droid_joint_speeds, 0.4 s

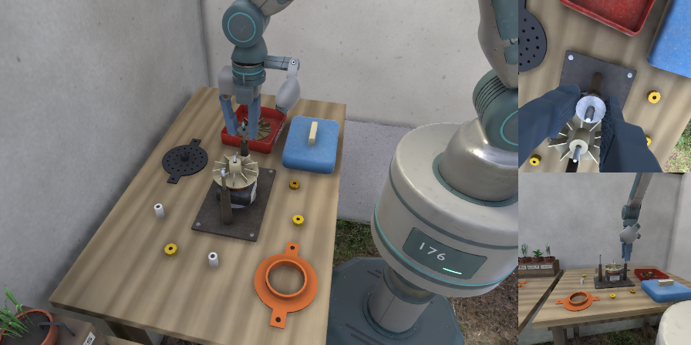R joints 71 25 112 0 44 -90, 189 -469 148, 0 0 -100, -32 95 0, 28. Torso joints 163. Base. Camera 711 -124 620, -61 -38 -69, -52 85 0

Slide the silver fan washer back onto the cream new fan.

[-0.08, -0.14, -0.09, 0.00, 0.24, 0.08, 0.99, 0.000, 0.000, 0.000, 0.000]
